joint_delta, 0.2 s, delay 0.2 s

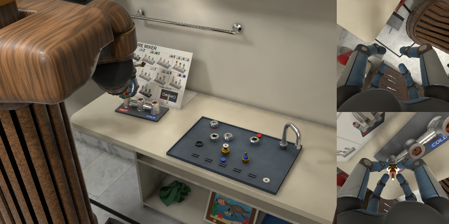R joints -35 52 11 44 -9 -95 -152, 762 170 93, 0 0 -100, -100 1 0, 39, tips 0 -29 179, 29 0 179, 0 29 179, -29 0 179. L joints 76 77 -96 142 77 -97 140, 436 299 276, 0 0 -100, -26 -96 0, 60, tips 0 40 179, 39 0 179, 0 -40 179, -40 0 179. Torso joints 410. Base. Camera -692 -786 1067, 75 37 -54, 40 -91 -6

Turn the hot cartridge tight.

R500498501506503499496493t500505500i495500500m500495500r504500500 L500500500500500500500499i500500500m500500500r500500500 B500500500
